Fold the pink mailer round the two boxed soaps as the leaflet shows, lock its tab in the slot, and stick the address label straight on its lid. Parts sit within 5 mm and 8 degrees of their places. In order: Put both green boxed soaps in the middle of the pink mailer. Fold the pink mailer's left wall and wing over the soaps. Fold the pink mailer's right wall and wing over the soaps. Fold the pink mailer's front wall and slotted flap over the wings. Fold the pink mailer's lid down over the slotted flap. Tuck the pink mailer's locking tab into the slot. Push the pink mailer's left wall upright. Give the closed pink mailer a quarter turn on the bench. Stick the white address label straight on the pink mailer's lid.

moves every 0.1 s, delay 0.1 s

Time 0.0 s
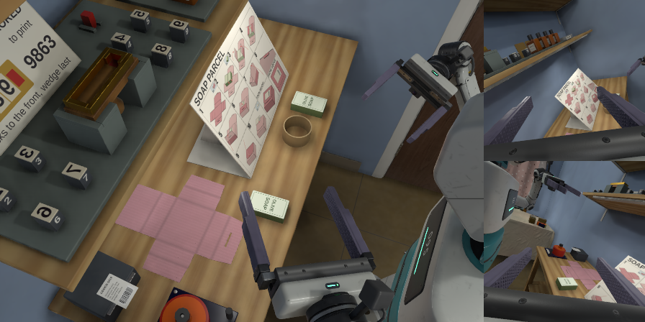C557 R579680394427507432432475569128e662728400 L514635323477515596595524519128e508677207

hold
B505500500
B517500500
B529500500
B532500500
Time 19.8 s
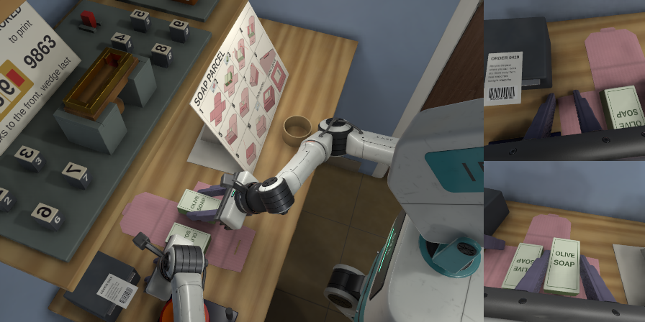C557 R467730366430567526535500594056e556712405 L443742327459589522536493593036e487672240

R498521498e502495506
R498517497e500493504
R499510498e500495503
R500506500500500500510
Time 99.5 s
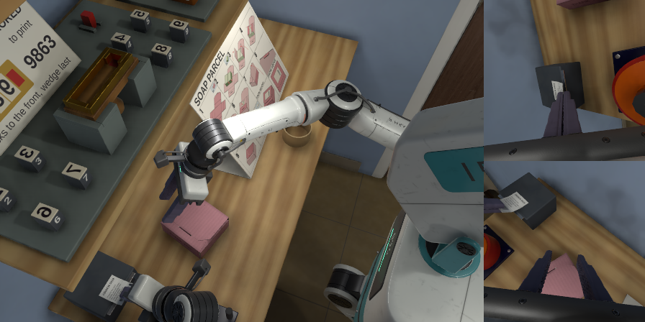C557 R452715356454588487475501597050e549669396 L435720308436571530564571471000e496682216

R501497507501482499500 L518483493
R502498508501482499500 L517484492
R502498509501482499500 L511490495
R504499510501482499500
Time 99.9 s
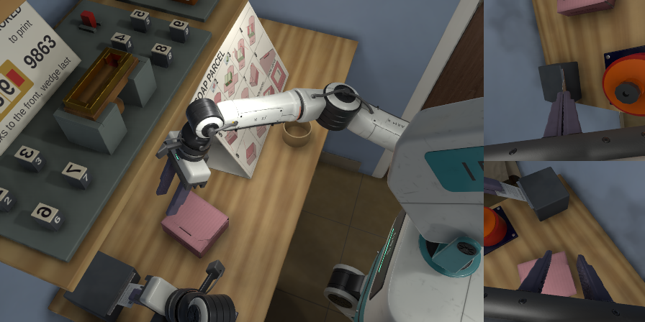C557 R452713359461589476450501587050e548671396 L442713305435570530564571471000e498679213

R506500512502482499500 L500500500
R507500513502482499500
R508500513501483499500
R509501514501485499500
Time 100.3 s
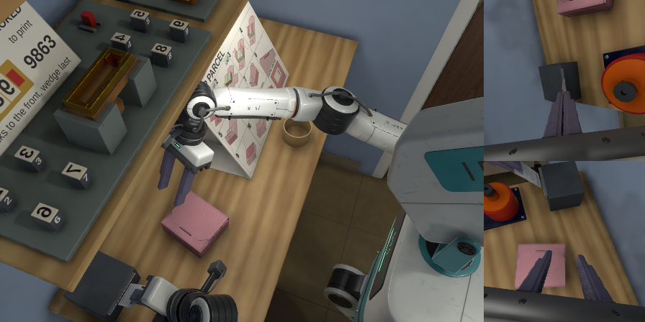C557 R455713364470590469429500570050e547672394 L442713305436571530564571471000e498679212

R506501510501490500500
hold
R501500500
hold
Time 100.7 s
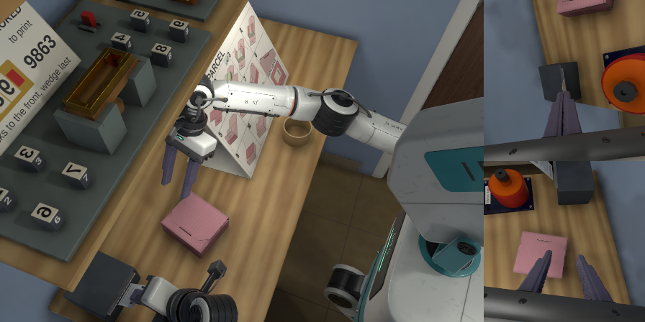C557 R457713368474590466421500561050e547672392 L442713305436571530564571471000e498679212

hold
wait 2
R499500500
R499499501 L500499500
hold
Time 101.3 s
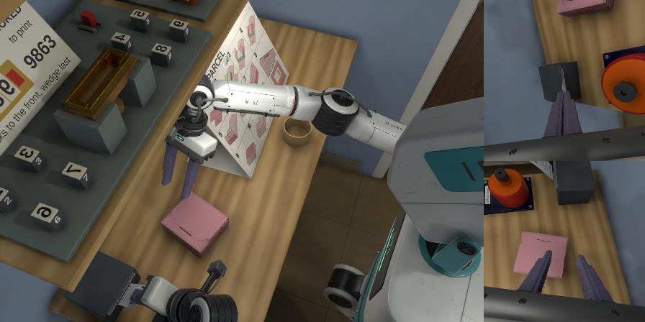C557 R457713368474590466421500561050e547672393 L442713305436571530564571471000e498679212

hold
hold
L513500523501503496500
R499500499 L527501546503507493500
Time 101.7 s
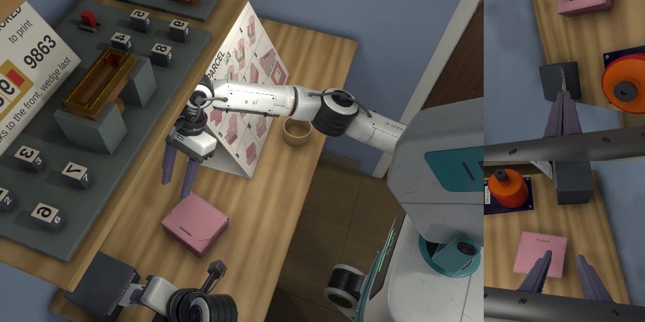C557 R457713368474590466421500561050e547671392 L443712306436571530565570471000e498679212

L532503556501508494500
R500500500 L530504556499508497500e481489543
L528503556499507500500
L527503555499507503500
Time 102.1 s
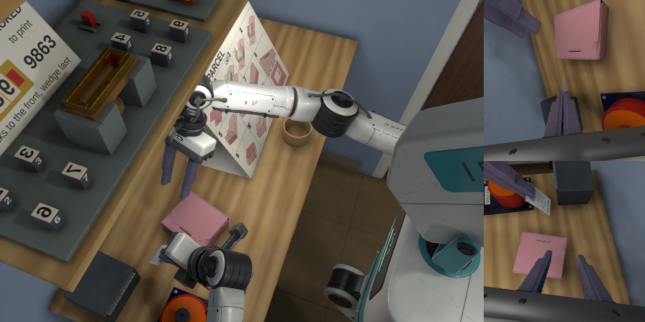C557 R456713368474590466421500561050e547671392 L456714330446575537566566463000e490675228

L525503550499506504500
L522503544500505504500
L520502537501505504500
L517503530502504503500
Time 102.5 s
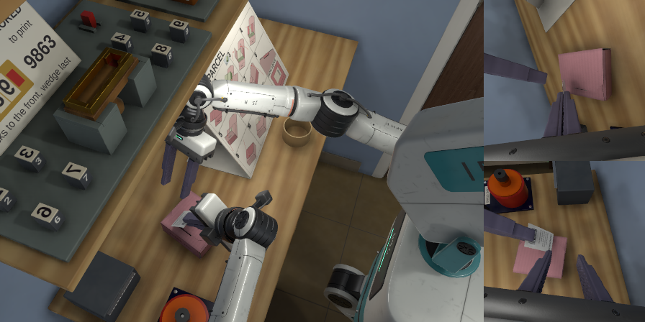C557 R456713368474590466421500561050e547671392 L467715351445573541559569457000e486673249

L510510517
L503518506
L501519499
L503516497e500504499
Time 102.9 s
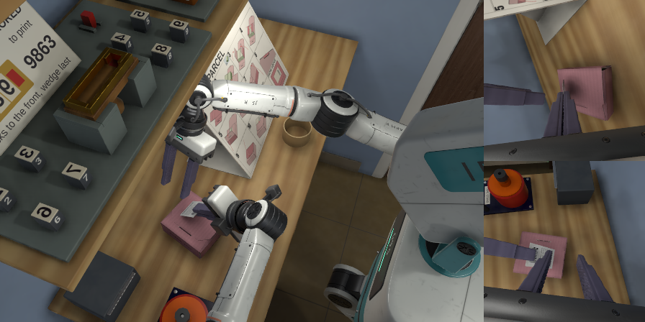C557 R456713368474590466421500561050e547671392 L470720358444571543556570457000e485675257

L504514496
R500503499 L505514496
R499515497 L505515496
R499528496 L505514497
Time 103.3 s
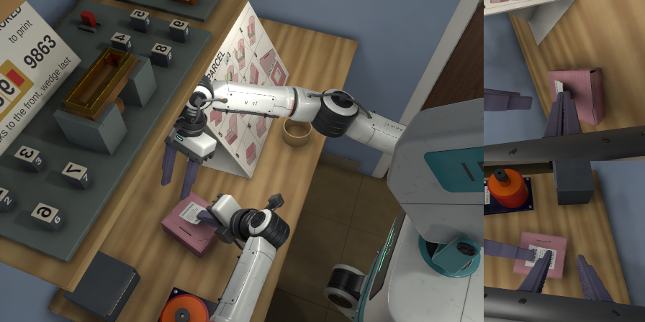C557 R456714367474590466421500561050e547672392 L472727356444571544556571457000e484677256

R498532495 L502508498
R498528495
R499516496
hold
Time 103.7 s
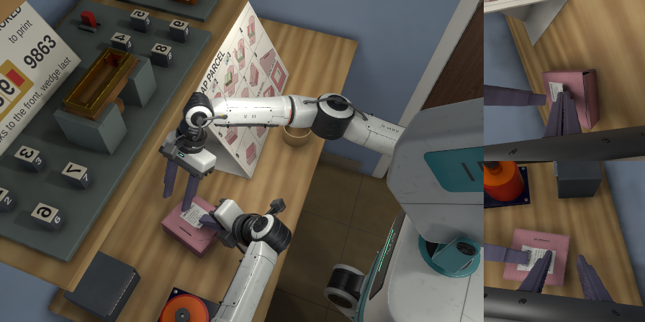C557 R456727365474590466421500561050e547679395 L473730355444571544556571457000e484679255

R500500500
hold
R500501500
R500506500
R500511500
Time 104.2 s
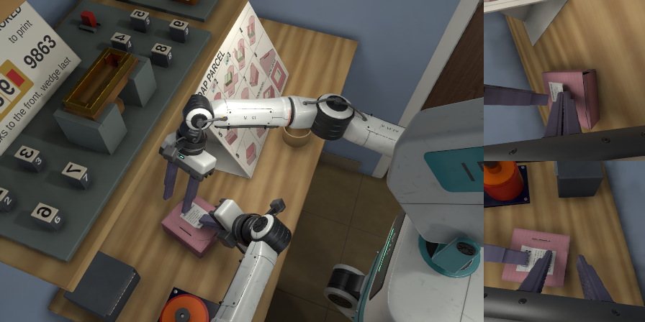C557 R456727365474590466421500561050e547679395 L473730355444571544556571457000e484679255

R500513500
R500512500
R500508500
R500508500501500499500 L500500500500500500512
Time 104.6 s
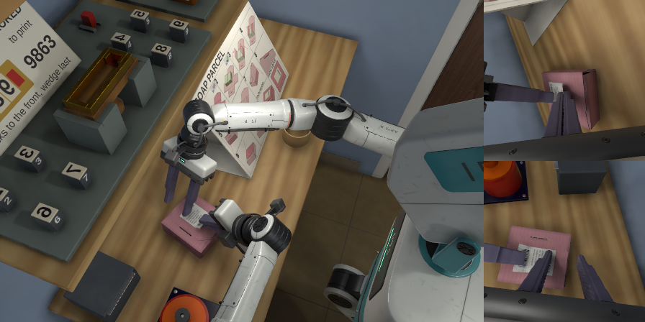C557 R456731365474590466421500561050e547682397 L473730355444571544556571457000e484679255

L499498501
L498497502
hold
L499496501500500501500
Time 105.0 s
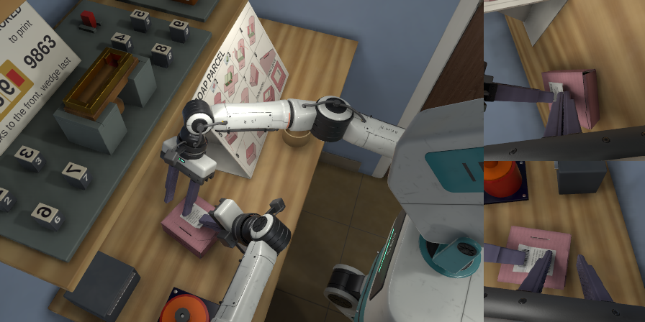C557 R456731365474590466421501561050e547682396 L473729355445571543556570457002e484679256

L504493497
R500506500 L509487493500500500511
R501500500 L514481488
R504494498 L518476486500500500517
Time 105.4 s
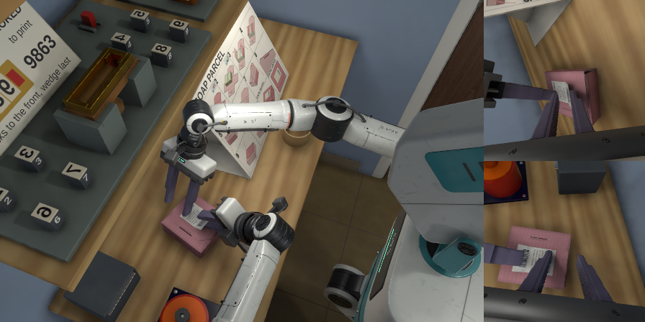C557 R456731365474590466421501561050e547682396 L475726354444571544556571457023e485677255

R510494493 L521471484
R514498489 L521471484
R511506492 L513482489
R504511497 L504494496
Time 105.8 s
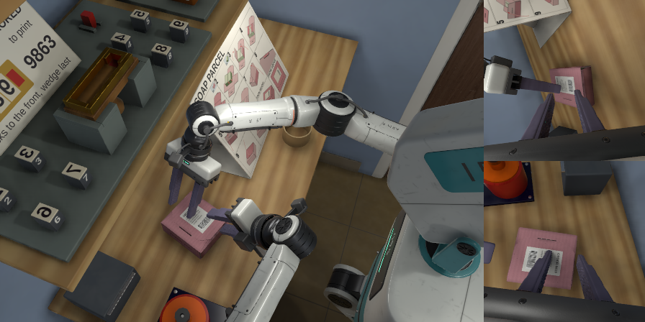C557 R459730362474591467421500561050e549681400 L483714348444570544556571457040e486671251

R500509499
R500506499
R501500499
R503494497
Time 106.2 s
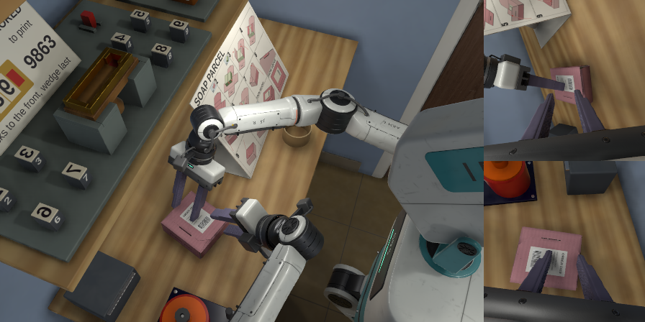C557 R461731362474590466421500561050e550682402 L484712347444570544556571457040e486669251

R509493492
R515497489
R511507492
R503512497
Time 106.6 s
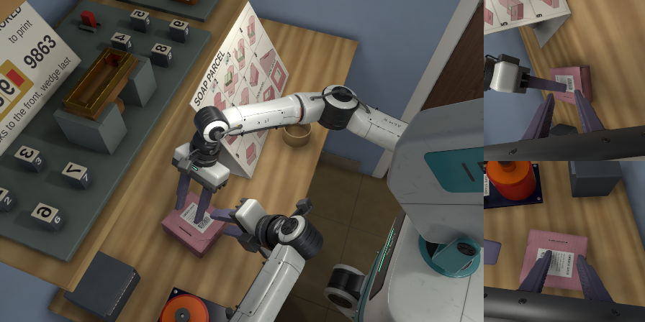C557 R464729359474591467421500561050e552682405 L484712347444571544556571457040e486670251

R500509499
hold
hold
hold
R500498500
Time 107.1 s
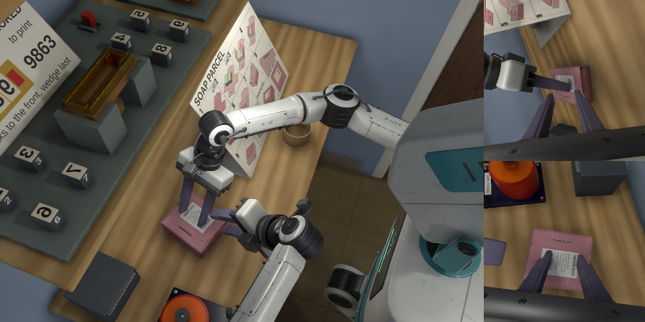C557 R465731358474590466421500561050e552683406 L484712347444571544556571457040e486670251

R500489501
R503478506
R509472511
R512469515
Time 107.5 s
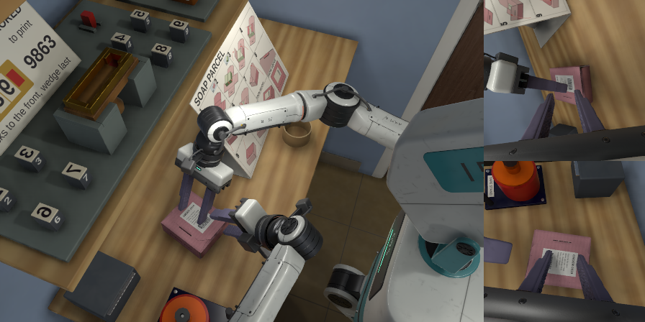C557 R466727359474591467421500561050e553680406 L484712346444571544556571457040e486670251

R512471516
R508482510
hold
hold
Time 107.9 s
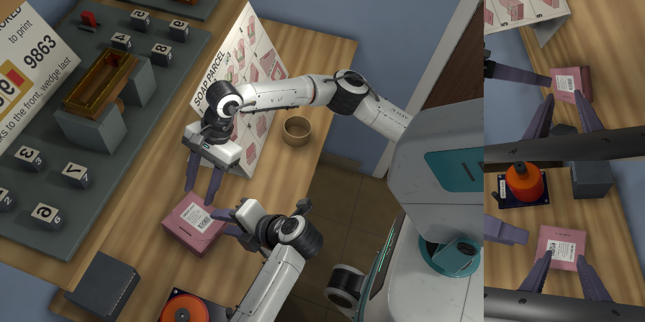C557 R471715365474591466421500561050e556675410 L484712347444571544556571457040e486670251

hold
hold
hold
hold
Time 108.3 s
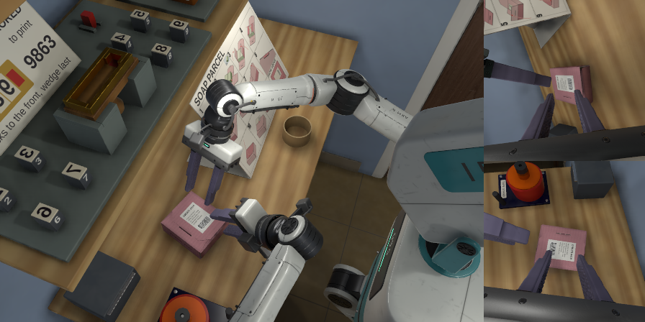C557 R471715365474591466421500561050e556675410 L484712347444571544556571457040e486670251

hold
hold
hold
